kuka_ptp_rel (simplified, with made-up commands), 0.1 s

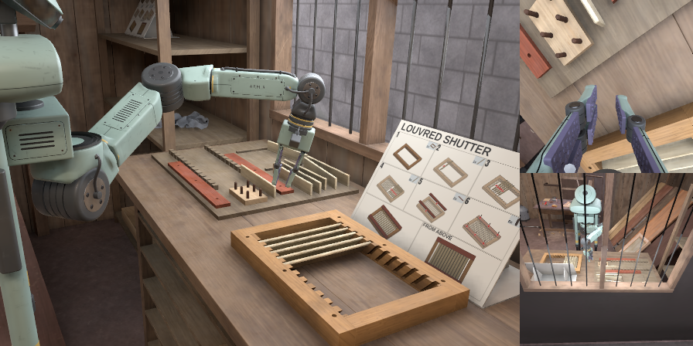R joints -44 117 99 78 -118 -102 -86, 754 73 109, -21 15 -97, 79 -56 -26, 23. Torso joints 618. Base. Camera 122 -995 541, 44 84 -32, 89 -46 1

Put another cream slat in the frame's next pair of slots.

PTP_REL {A1 -2.76, A2 -1.31, A3 -1.45, A4 -1.49, A5 1.45, A6 0.40, A7 -1.10}
